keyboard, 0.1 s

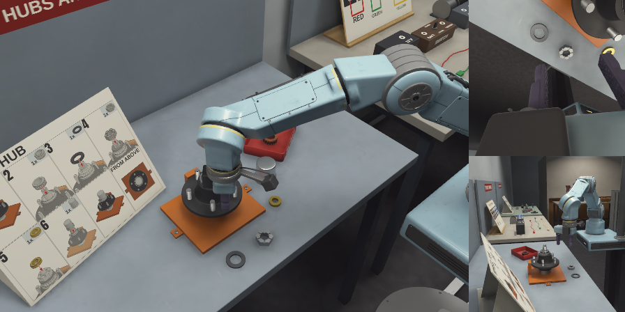R -18 722 617, 1 100 0, 4 0 100, 58. Base. Camera 1755, 0 69 72, 100 0 0

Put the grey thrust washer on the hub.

> d5 f17 s12
